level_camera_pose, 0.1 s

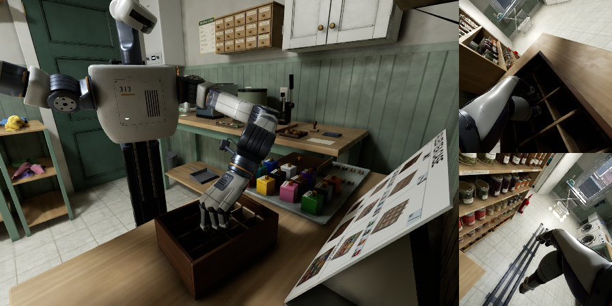R -495 21 318, 0 100 0, -57 0 -82, 96, tips 15 -12 123, 21 106 124, 4 106 125, -13 107 122, -28 104 102. L -33 325 412, 0 100 -4, 80 2 60, 2, tips 15 -37 125, 25 -54 126, 6 -54 126, -10 -43 57, -22 -42 52. Base. Camera 376, 0 32 95, 100 1 0
R376505330500600500443500418096t500500500i500500500m500500500r500500500l500500500 L492581353500600496580502560002t500500500i500500500m500500500r500500500l500500500 B500500500

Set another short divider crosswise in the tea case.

L492581353500600496580502559008t500504500i500496500m500496500
